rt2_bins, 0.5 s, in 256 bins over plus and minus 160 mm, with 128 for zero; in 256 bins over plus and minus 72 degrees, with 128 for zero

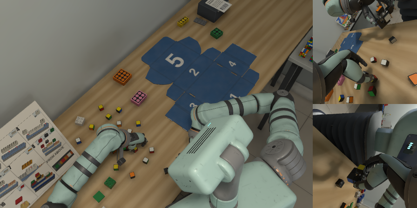R 293 -41 81, 10 70 -70, -99 15 2, 49, tips 13 8 104, 19 70 105, 5 70 105. L 443 61 61, 4 1 -100, -5 100 0, 18, tips 13 -18 105, 13 -60 105, 6 -36 62. Base. Camera -49 247 1185, 47 -26 -84, -49 -87 -1

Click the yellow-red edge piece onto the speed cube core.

0 128 128 128 128 128 128 146 129 132 123 128 125 127 128 126 126 142 133 128 128 126 146 198 128 128 128 128 128 128 128 128 128 128 128 128
